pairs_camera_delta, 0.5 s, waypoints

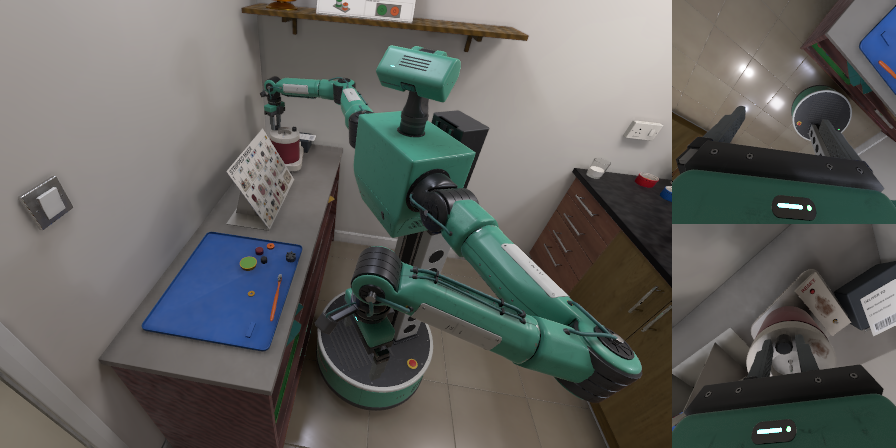R -319 -517 1696, -6 77 63, 53 -51 68, 33. L 51 242 638, -6 77 63, -36 -61 71, 110. Base. Camera 900, 7 -77 -63

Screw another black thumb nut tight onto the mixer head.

R: position x=+0 y=+0 z=+0 rotation rx=-2.8 ry=+31.5 rz=+25.8 grip=-33 | L: position x=+0 y=+0 z=+0 rotation rx=+0.1 ry=+0.0 rz=+0.0 | base forward=+0 left=+0 turn_left=+0.0
